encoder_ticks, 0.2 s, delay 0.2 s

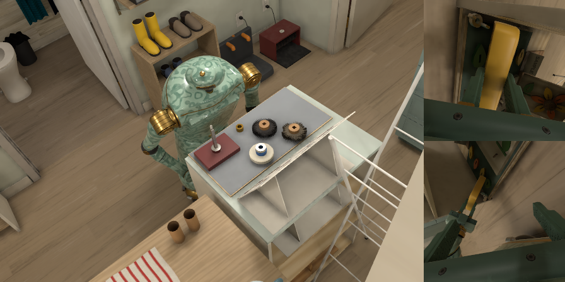R joints -4 18 -33 81 -53 15 -67, 272 -67 267, 47 64 -60, -25 -56 -79, 110. L joints 14 11 -28 53 -92 -25 44, 392 248 169, 67 7 -74, 74 8 67, 29. Torso joints 13. Base. Camera 1426 -504 2113, -61 24 -76, 52 84 -15
2000,2255,1669,2967,1443,2217,1287,110,2204,2177,1733,2645,1005,1761,2554,29,13,0,0,2048

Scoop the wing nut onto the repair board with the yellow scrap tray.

2000,2255,1670,2967,1443,2218,1286,110,2238,2175,1694,2579,965,1737,2645,19,13,0,0,2048
